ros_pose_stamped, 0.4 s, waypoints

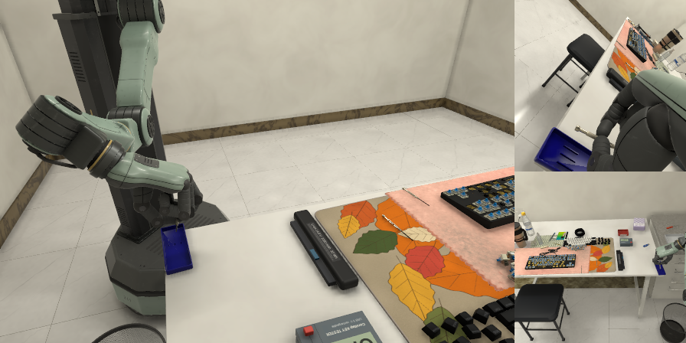R 551 -432 52, 14 0 -99, 69 71 10, 0, tips 22 48 128, 25 66 130, 8 54 76, -14 52 67. Camera 935 -766 432, -45 74 -49, 86 50 -4
pose: {position: {x: 0.5507, y: -0.4320, z: 0.0518}, orientation: {x: 0.376, y: 0.924, z: 0.029, w: 0.066}}
gripper: {position: 0.0000}
thumb: {thumb_x: 0.0225, thumb_y: 0.0475, thumb_z: 0.1280}
index: {index_x: 0.0248, index_y: 0.0656, index_z: 0.1304}
middle: {middle_x: 0.0080, middle_y: 0.0540, middle_z: 0.0756}
ring: {ring_x: -0.0135, ring_y: 0.0521, ring_z: 0.0674}

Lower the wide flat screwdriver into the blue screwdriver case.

pose: {position: {x: 0.5427, y: -0.4400, z: 0.0482}, orientation: {x: 0.376, y: 0.924, z: 0.028, w: 0.064}}
thumb: {thumb_x: 0.0229, thumb_y: 0.0507, thumb_z: 0.1260}
index: {index_x: 0.0258, index_y: 0.0606, index_z: 0.1264}
middle: {middle_x: 0.0081, middle_y: 0.0540, middle_z: 0.0755}
ring: {ring_x: -0.0135, ring_y: 0.0522, ring_z: 0.0674}
